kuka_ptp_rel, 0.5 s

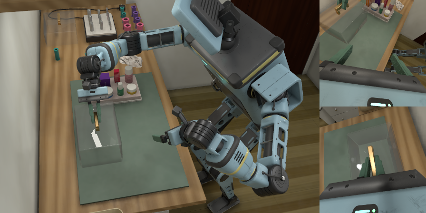R joints 119 17 -66 60 -84 74 -35, 692 -33 146, 18 61 -77, 96 -28 0, 14. L joints 95 49 -32 106 -70 89 -33, 502 191 206, 5 -75 -66, -100 -5 -1, 110. Torso joints 307. Base. Camera 991 898 1155, -38 -61 -70, -87 49 4

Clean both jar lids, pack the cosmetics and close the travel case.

R: PTP_REL {A1 7.66, A2 3.56, A3 1.18, A4 5.54, A5 -0.32, A6 4.07, A7 12.86}
R: GRIP(0.0)
L: PTP_REL {A1 0.04, A2 -0.07, A3 -0.06, A4 -0.08, A5 -0.05, A6 0.01, A7 0.00}
